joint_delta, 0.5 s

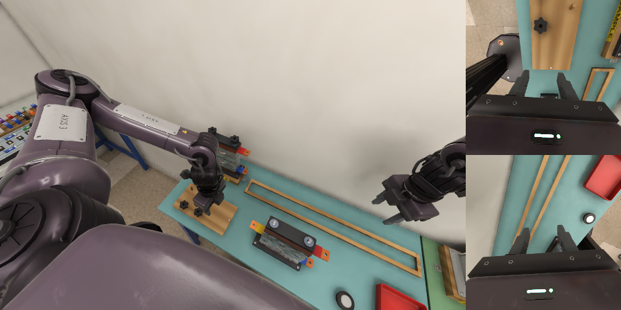R joints 112 42 -127 94 -67 15 19, 519 -259 265, 0 0 -100, -87 -50 0, 52. L joints 96 60 -125 128 -63 -15 60, 320 229 170, -1 -1 -100, 100 -7 -1, 53. Torso joints 873. Base. Camera 124 37 779, 56 31 -77, 48 -88 0

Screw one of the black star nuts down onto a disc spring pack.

R498499501498500499499500 L340619527390612446239500 B500500500
